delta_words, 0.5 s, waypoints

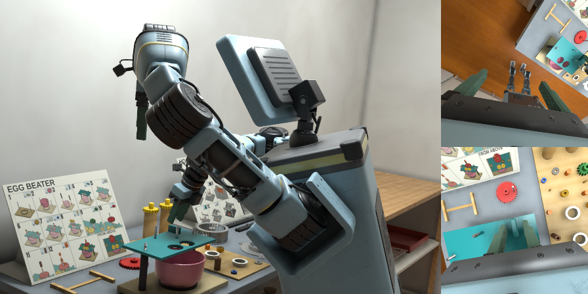R -89 539 1887, -31 93 21, 57 1 82, 34. L -140 212 1436, 0 100 0, 26 0 97, 110. Base. Camera 1544, 1 16 99, 100 -9 0

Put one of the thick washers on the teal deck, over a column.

R left 14 down 5 away 97 tipnear 3 ccw 4 tipright 5 open 4 L right 0 B500500500
